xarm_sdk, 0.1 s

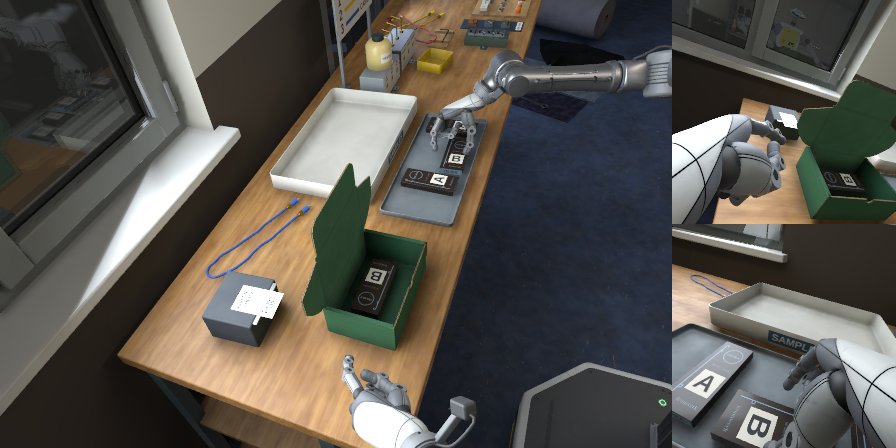R 575 -419 837, -1 40 -92, 100 2 0, 41, tips 12 11 134, 16 91 135, 7 47 80, -11 43 71. L 498 299 955, 11 -81 -57, -99 -14 0, 0, tips 27 -86 102, 31 -119 131, 5 -43 71, -11 -41 64. Base. Camera 363 619 1644, 35 -61 -71, -92 -38 -12
right.set_servo_cartesian([575.1, -418.9, 837.0, 180.0, -23.3, 91.0])
right.set_gripper_position(339)
right.move_thumb(12.1, 11.1, 133.8)
right.move_index(16.1, 90.6, 135.3)
right.move_middle(6.7, 46.6, 80.3)
right.move_ring(-11.1, 43.4, 70.9)
left.set_servo_cartesian([497.7, 298.7, 954.8, 179.9, -55.0, -82.0])
left.set_gripper_position(0)
left.move_thumb(27.3, -85.5, 101.6)
left.move_index(31.4, -118.6, 130.7)
left.move_middle(5.4, -43.2, 70.6)
left.move_ring(-10.5, -40.6, 63.6)
base.move(0.0, 0.0, 0.0)

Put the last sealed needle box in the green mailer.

right.set_servo_cartesian([564.0, -419.9, 836.1, 180.1, -23.3, 91.5])
right.set_gripper_position(338)
right.move_thumb(12.2, 10.8, 133.8)
right.move_index(16.1, 90.0, 135.3)
right.move_middle(6.7, 46.6, 79.6)
right.move_ring(-11.1, 44.0, 70.3)
left.set_servo_cartesian([497.8, 298.6, 954.7, 179.8, -55.1, -81.9])
left.move_thumb(27.3, -85.1, 101.9)
left.move_middle(5.6, -43.1, 69.3)
left.move_ring(-10.5, -40.6, 63.5)
